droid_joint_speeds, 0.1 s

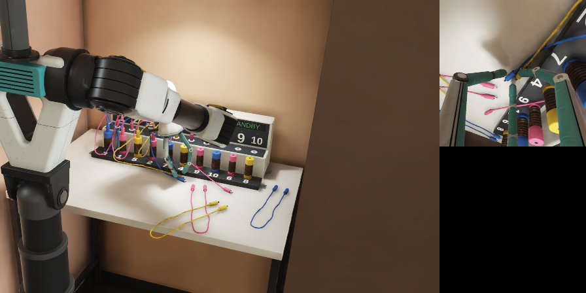R joints 57 30 -76 92 57 -102 66, 564 -183 33, -7 -25 -97, 99 -12 -4, 26, tips 0 -20 199, 17 10 199, -17 10 199. Torso joints 495. Base. Camera -886 -646 864, 88 19 -43, 25 -97 8

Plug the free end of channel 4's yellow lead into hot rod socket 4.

[-0.01, 0.22, 0.00, 0.20, 0.09, 0.22, -0.71, 0.91, 0.000, 0.040, -0.010, -0.050, -0.030, -0.020, 0.060, -0.030, -0.020, 0.000, 0.000, 0.000, 0.00]
